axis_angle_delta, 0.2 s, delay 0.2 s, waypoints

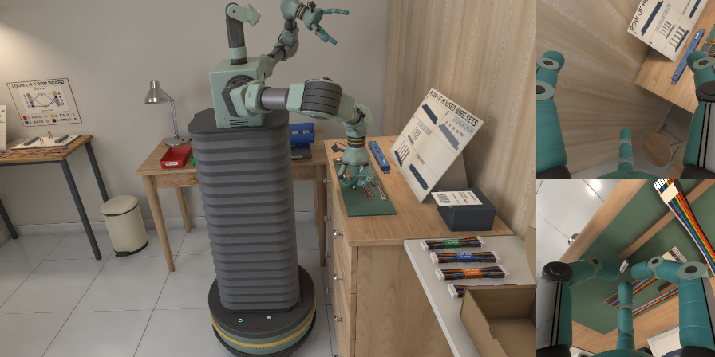R 420 -266 974, 0 0 -100, 96 27 0, 17, tips 0 -17 132, 14 8 133, -14 8 133. L 407 246 1430, 77 -40 -49, -56 -79 -25, 142, tips 0 82 147, 71 -41 147, -71 -41 147. Base. Camera 228 -1411 1588, -9 89 -45, 99 5 -9

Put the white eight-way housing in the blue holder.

right position: 0.0 0.0 -1.1; rotation: 0.05 -0.55 -0.83 0.2; gripper: 1.7; thumb: 0.0 0.1 0.0; index: 0.0 0.0 0.0; middle: 0.1 -0.1 0.0
left position: 0.0 0.0 0.0
base: 0.0 0.0 0.0
